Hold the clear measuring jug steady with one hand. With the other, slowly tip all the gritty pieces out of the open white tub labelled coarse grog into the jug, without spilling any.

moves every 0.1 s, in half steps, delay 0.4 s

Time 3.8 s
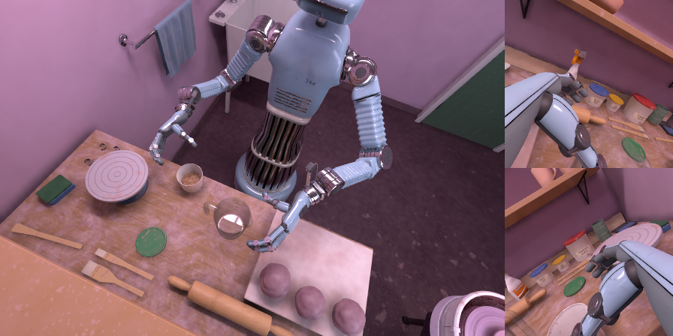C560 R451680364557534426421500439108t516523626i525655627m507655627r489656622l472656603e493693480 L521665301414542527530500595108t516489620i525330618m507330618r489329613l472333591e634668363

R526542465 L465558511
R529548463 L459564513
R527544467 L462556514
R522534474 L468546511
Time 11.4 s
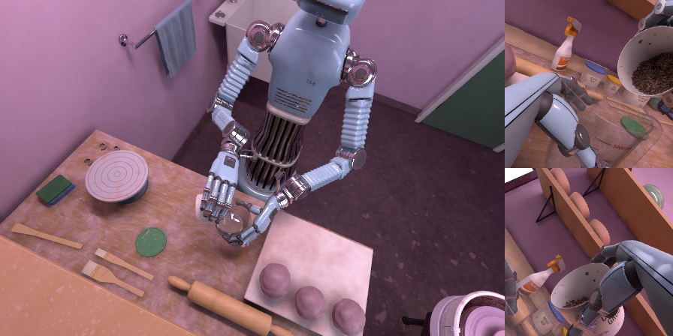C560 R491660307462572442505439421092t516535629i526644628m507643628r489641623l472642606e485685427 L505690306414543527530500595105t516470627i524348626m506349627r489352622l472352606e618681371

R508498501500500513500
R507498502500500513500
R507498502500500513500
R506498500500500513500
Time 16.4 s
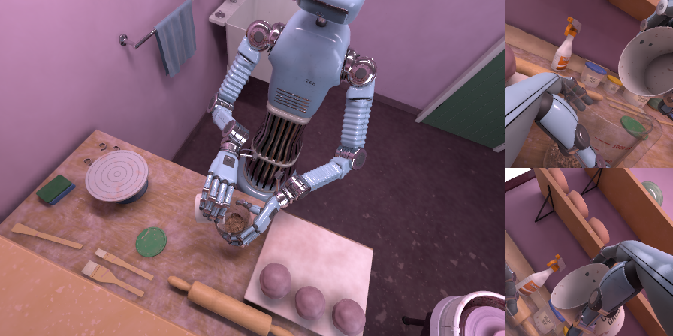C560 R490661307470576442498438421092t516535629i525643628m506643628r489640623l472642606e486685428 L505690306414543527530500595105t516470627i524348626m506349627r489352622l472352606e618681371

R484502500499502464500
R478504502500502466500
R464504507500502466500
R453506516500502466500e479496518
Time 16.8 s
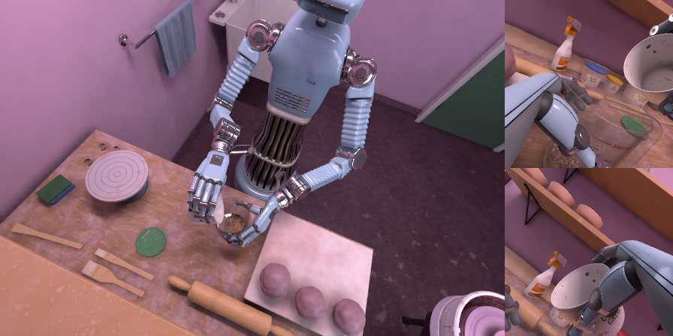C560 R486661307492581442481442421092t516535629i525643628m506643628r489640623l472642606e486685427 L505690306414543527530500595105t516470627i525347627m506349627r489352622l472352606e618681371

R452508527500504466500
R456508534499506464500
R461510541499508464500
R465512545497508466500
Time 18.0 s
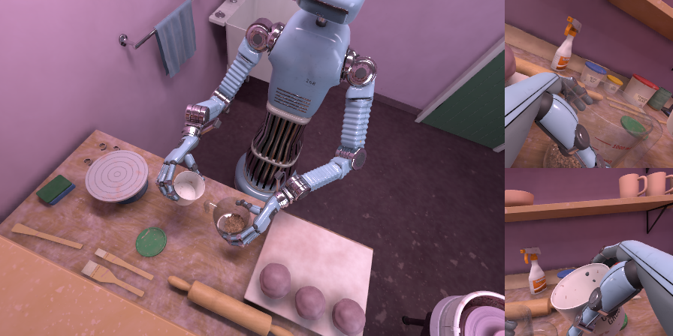C560 R467668327547561436435475428092t516535629i525644628m506643628r488640623l472642606e488692446 L505690306414542527530500595105t516470627i525347627m507349627r489352622l472352606e618681371

R493570553494510471500
R495576546495508478500
R497570531497504487500
R500560518
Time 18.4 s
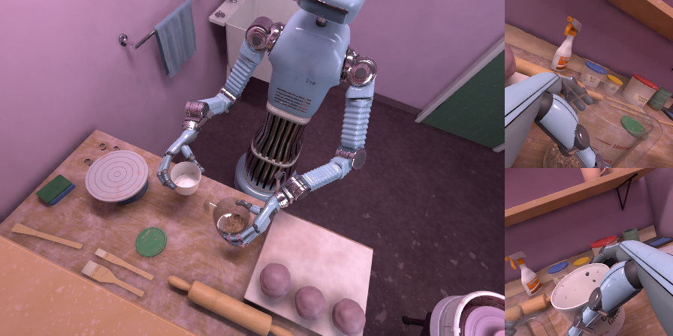C560 R463675339555545430424491435092t516535629i524644628m506643628r489640623l472642606e497697457 L505690306414542527530500595105t516470627i525347627m507349627r489352622l472352606e618681371

R501546510
R500534506
R500526503
R500518500
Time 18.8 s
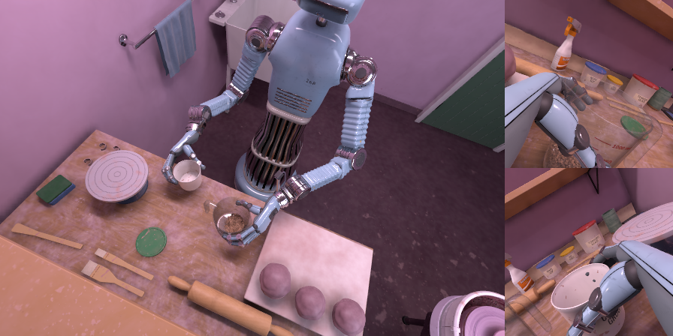C560 R462691348557534425421500439092t516535629i524644628m506643628r489640622l472642606e504698468 L505690306414543527530500595105t516470627i525347627m506349627r489352622l472352606e618681371

R500508500
hold
R498502501502500499500
hold
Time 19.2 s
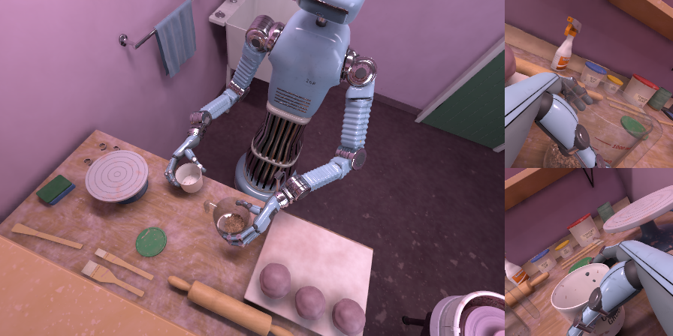C560 R462698349557534425421500439092t516535629i524644628m506643628r489640622l472642606e503698470 L505690306414543527530500595105t516470627i525347627m506349627r489352622l472352606e618681371

hold
R500500500
hold
hold
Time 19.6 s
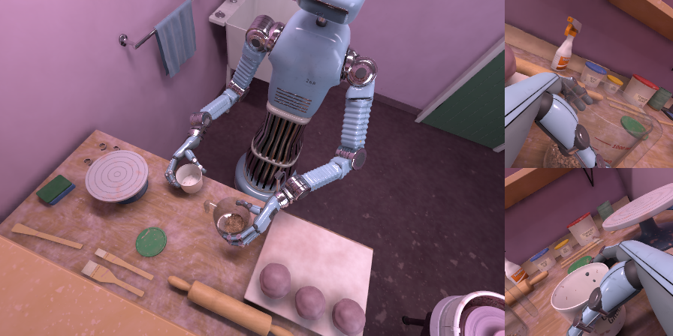C560 R462698349557534426421500439092t516535629i525644628m506643628r489641622l472642606e503698470 L505690306414542527530500595105t516470627i525347627m507349627r489352622l472352606e618681371

hold
Rt499505501i500495501m500498500 Lt501494501i499504501m500503501r500501500
Rt500501500i500499500m500499500r500499500 Lt500498500i500501500m500501500
Rt500499500i500501500m500501500r500501500l500501500 Lt500501500i500499500m500499500r500499500l500499500
Rt500496498i500504500m500504500r500504500l500503500 Lt500503500i500497500m500497500r500496500l500496499
Rt500495498i500506500m500507500r500506500l500504501 Lt500506500i500495499m500495500r500493500l499492496
Rt500488497i500510499m500511499r500510500l500513496 Lt500514496i500484491m500483492r500482493l500486489
Rt500491498r500509500l500508498 Lt500517492m500484491r500483492l500487487
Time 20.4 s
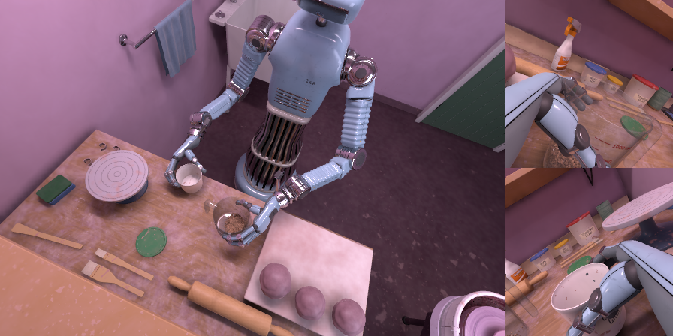C560 R462698349557535426421500439093t516534629i525644628m506643628r489641622l472642606e503698470 L505690306414542527530500595107t516471626i525347626m506348627r489351622l472352606e618681371

Rt500494499r500508500l501503499 Lt500515493r500487492l500491490
Ri500501500m500501500l501500500
Rl501500500
Rl500501500
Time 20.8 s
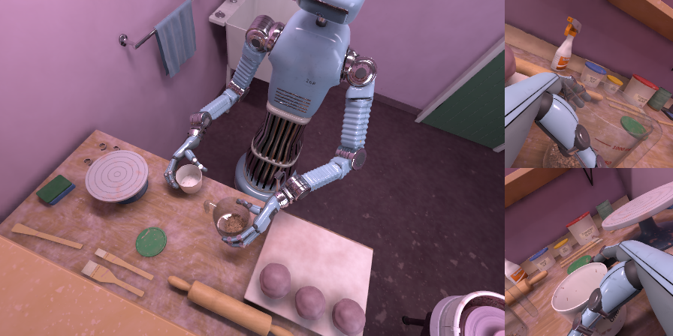C560 R462699349557534426421500439108t516526627i525653628m506653628r489650622l472654604e503698470 L505690306414542527530500595108t517476626i525335621m507336622r489338619l472339598e618681371

Rt500499500 Lt500501499
Rl499501499
hold
R500498503l500501499 L500498500
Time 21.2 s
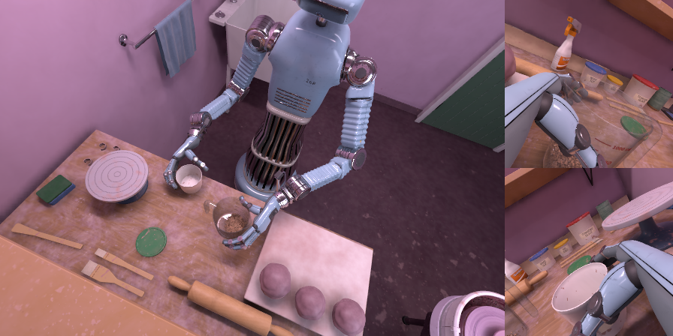C560 R462699349557534426421500439108t516523627i525656627m506655627r489655623l473654604e503698470 L505690306414542527530500595108t516490620i525330617m507329618r489329613l472334592e618681371

R497496505l500500501 L506494498
R492490509 L513486497
R489478517l501500500 L523472494
R482468525l500501499 L532458491
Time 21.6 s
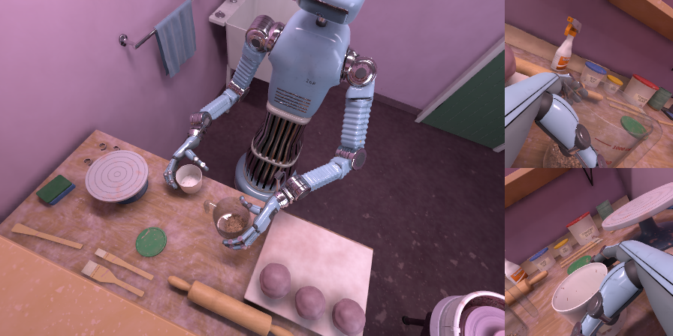C560 R462699349557534426421500439108t516522627i525656627m506655627r489655623l472655603e503698470 L505690306414542527530500595108t516491619i525330617m507329618r489329613l472334592e618681371

R474454535 L538442489
R471444540 L544432487
R469434541 L544424487
R470430539 L542418485
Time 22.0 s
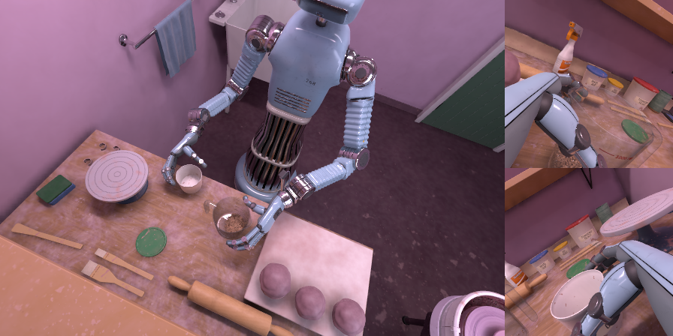C560 R459694352557534426421500439108t516522627i525656627m506655627r489655623l473655604e501697472 L509684305414542527530500595108t516491619i525330617m507329618r489329613l472334592e623679369

R473430536 L539418488
R478434529 L534424490e533454477
R482444523 L528434492e525458479
R487454516 L519450495e517468486
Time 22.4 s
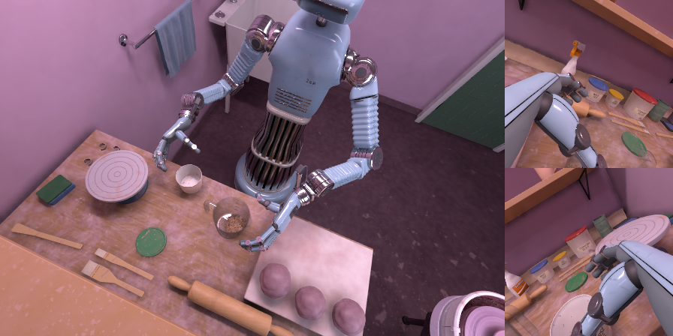C560 R452680361557535426421500439108t516522627i525656627m506655627r489655623l473654605e494694478 L519667302414542527530500595108t516491619i525330617m507329618r489329613l472334592e631671364

R493470511 L512466495
R497482505 L509478498
hold
R500496500
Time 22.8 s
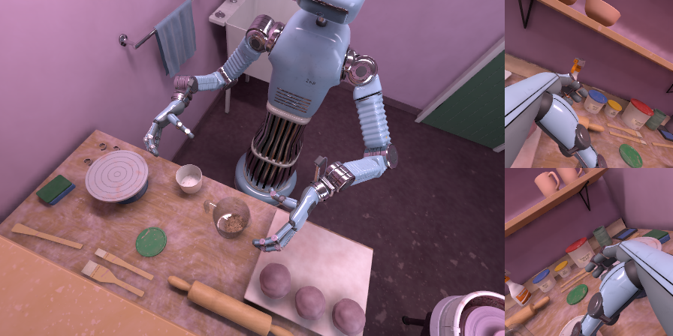C560 R449669366557535426421501439108t516522627i525656627m506655627r489655623l473654605e488691480 L525654300414543527530500595108t516491619i525330617m507329618r489329613l472334592e636663361

hold
hold
hold
hold
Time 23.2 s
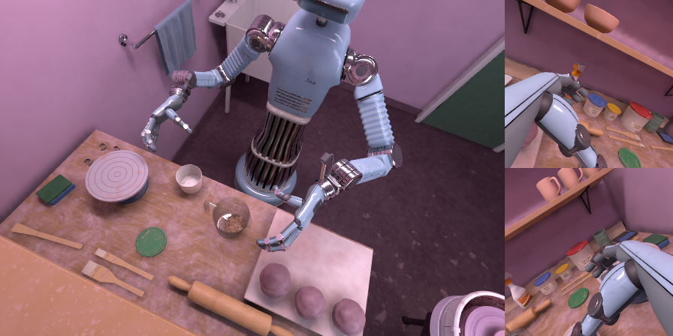C560 R448665367557535426421500439108t516522627i525656627m506655627r489655623l473654605e486689480 L526650300414542527530500595108t516491619i525330617m507329618r489329613l472334592e638660360

hold
hold
hold
hold
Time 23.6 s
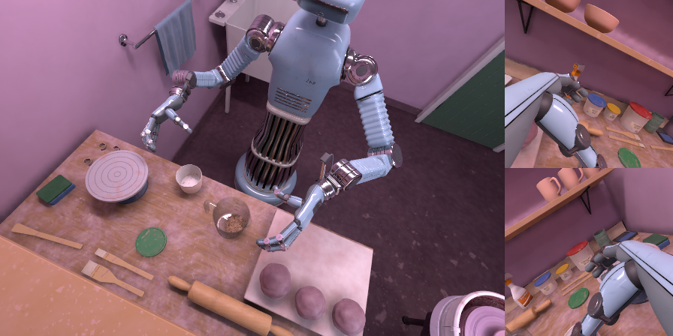C560 R448665367557534426421500439108t516522627i525656627m506655627r489655623l473654605e486689480 L526650300414542527530500595108t516491619i525330617m507329618r489329613l472334592e637660360

hold
hold
hold
hold
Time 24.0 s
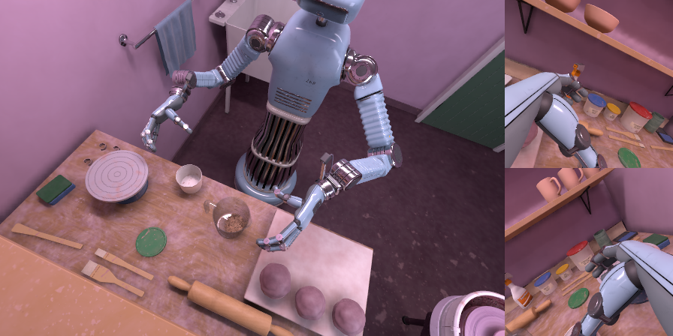C560 R448665367557534426421500439108t516522627i525656627m506655627r489655623l473654605e486689480 L526650300414542527530500595108t516491619i525330617m507329618r489329613l472334592e637660360

done
